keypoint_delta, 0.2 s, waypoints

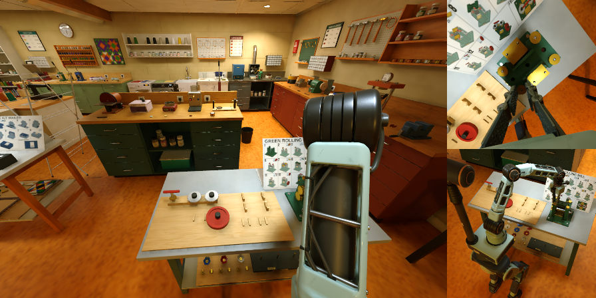R 401 486 473, 0 100 1, 90 1 -43, 22. Base. Camera 678, 0 54 84, 100 0 0

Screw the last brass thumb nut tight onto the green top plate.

R499500499528501514468501482 B499500500
